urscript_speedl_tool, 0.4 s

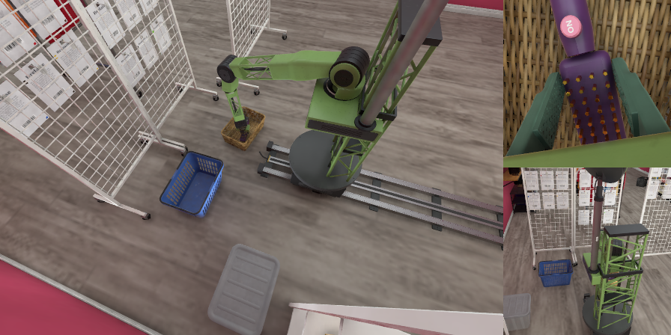R -118 1604 1278, 7 94 34, 98 0 -19, 51. Camera 1636, -3 87 50, 100 4 0

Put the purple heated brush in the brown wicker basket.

speedl(in_tool([-0.008, 0.000, 0.020, 0.00, 0.00, 0.00]), a=5)
rq_move(157)
